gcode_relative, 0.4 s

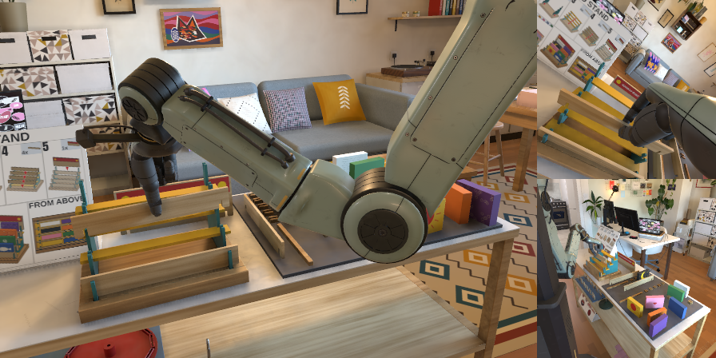R 639 -141 168, 3 -7 -100, 50 -86 8, 0, tips 19 47 148, 22 67 150, 8 54 76, -13 52 68. Base. Camera 277 491 469, 21 -91 -35, -98 -22 -4

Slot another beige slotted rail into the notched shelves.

G91 G1 X3.9 Y2.8 Z-26.9 A0.1 B-0.3 C-2.5 S0.0
